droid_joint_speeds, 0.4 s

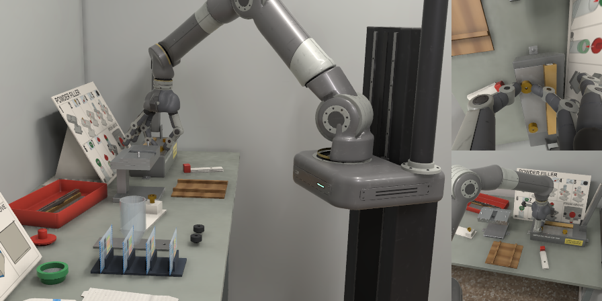R joints 49 37 -12 85 -8 66 -48, 410 -523 99, 5 -3 -100, 84 -55 6, 19, tips 0 -23 175, 30 104 172, 0 19 177, -30 102 172. Torso joints 691. Base. Camera 819 1273 493, -32 -92 -22, -94 33 2

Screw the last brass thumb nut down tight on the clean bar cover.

[0.01, 0.00, 0.02, 0.00, -0.01, 0.00, -0.06, 0.83, 0.000, -0.016, 0.003, 0.000, 0.003, -0.002, 0.000, 0.021, 0.004, 0.000, 0.003, 0.000, 0.000, 0.000, 0.000, 0.000]
